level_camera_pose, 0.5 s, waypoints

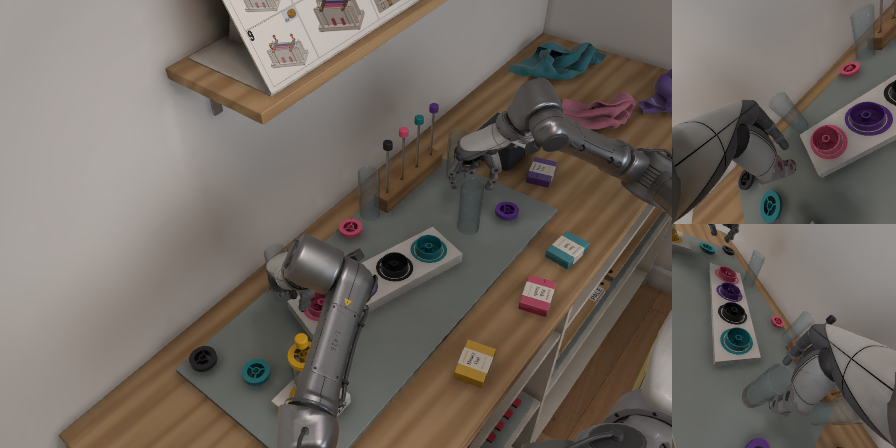R 240 940 1084, 0 100 0, -98 0 17, 35, tips 13 16 134, 16 87 136, 7 47 80, -11 44 71. L -130 948 788, 0 100 0, 56 0 -83, 9, tips 16 -33 134, 17 -68 136, 7 -47 81, -11 -44 71. Base. Camera 1084, -4 69 72, 100 6 0
R560735521500600500402500517035t500500500i500500500m500500500r500500500 L467737447500600500556500417009t500500500i500500500m500500500r500500500 B500500500

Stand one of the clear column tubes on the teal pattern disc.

R560737521500600500402500517015t500504500i500489500m500500499 Li500501500m500501500
